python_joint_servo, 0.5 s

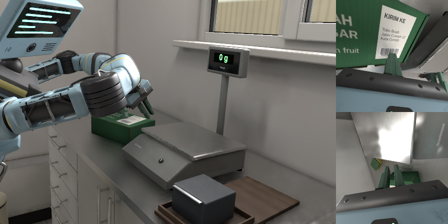R joints 140 33 -93 105 -102 76 -34, 583 -99 159, 56 13 -82, -77 -28 -57, 12. L joints 138 33 -99 97 -69 65 -88, 540 68 108, 11 -40 -91, 48 -78 40, 0. Torso joints 380. Base. Camera 180 -1171 464, 40 88 -25, 92 -40 5
right.servo_j([2.438, 0.574, -1.632, 1.831, -1.774, 1.321, -0.591])
right.gripper.move(0.012)
left.servo_j([2.409, 0.583, -1.734, 1.696, -1.200, 1.140, -1.545])
left.gripper.move(0.000)
torso.move(0.380)
base.move(0.000, 0.000, 0.000)

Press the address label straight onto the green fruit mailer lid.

right.servo_j([2.438, 0.571, -1.632, 1.828, -1.776, 1.322, -0.591])
left.servo_j([2.388, 0.587, -1.746, 1.725, -1.228, 1.111, -1.523])
